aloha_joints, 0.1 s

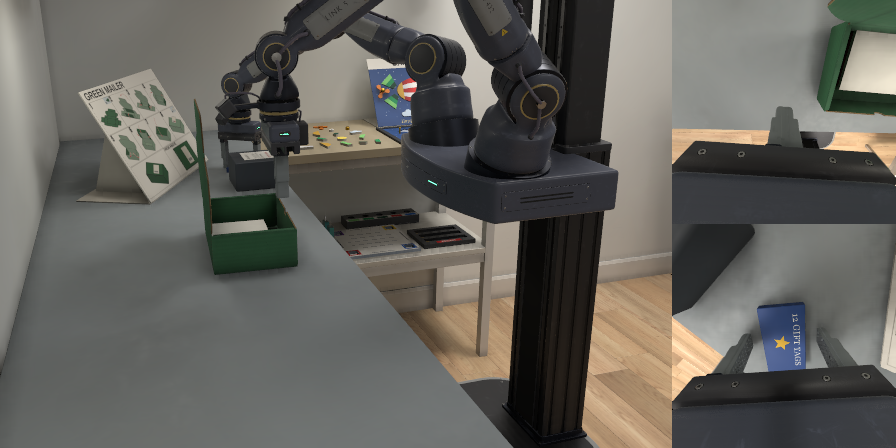R joints 53 58 14 55 -31 56 -87, 451 -620 14, 0 0 -100, 82 -58 0, 82. L joints -8 39 -9 89 -18 55 8, 520 208 178, 0 0 -100, -7 -100 0, 0. Torso joints 573. Base. Camera 776 1383 530, -27 -91 -33, -96 29 -2
[-0.145, 0.674, -0.151, 1.550, -0.315, 0.956, 0.142, 0.00, 0.932, 1.014, 0.244, 0.957, -0.538, 0.980, -1.523, 0.75, 0.573, 0.000, 0.000, 0.000]

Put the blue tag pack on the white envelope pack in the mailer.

[-0.145, 0.675, -0.151, 1.550, -0.315, 0.957, 0.142, 0.02, 0.931, 1.014, 0.243, 0.954, -0.535, 0.983, -1.518, 0.45, 0.573, 0.000, 0.000, 0.000]
